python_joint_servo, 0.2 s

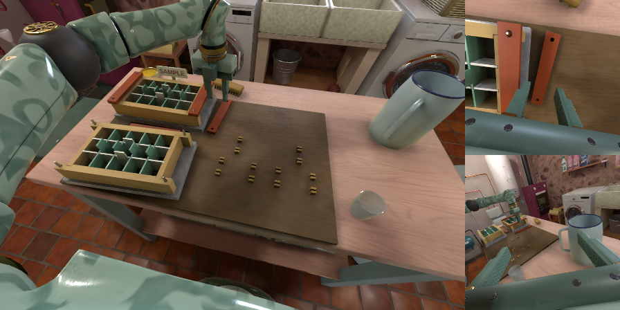R joints 17 51 46 90 -100 117 -90, 423 -484 275, 58 80 -13, 81 -59 -1, 110. L joints 99 22 -91 61 -124 107 -1, 622 171 104, 1 0 -100, -10 -100 0, 40. Torso joints 295. Base. Camera 155 16 461, 58 13 -81, 22 -97 0
right.servo_j([0.289, 0.887, 0.799, 1.566, -1.742, 2.043, -1.563])
right.gripper.move(0.110)
left.servo_j([1.735, 0.385, -1.590, 1.071, -2.163, 1.875, -0.010])
left.gripper.move(0.040)
torso.move(0.295)
base.move(0.000, 0.000, 0.000)

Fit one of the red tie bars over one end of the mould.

right.servo_j([0.289, 0.887, 0.800, 1.568, -1.741, 2.044, -1.562])
left.servo_j([1.693, 0.355, -1.593, 1.011, -2.166, 1.833, -0.015])
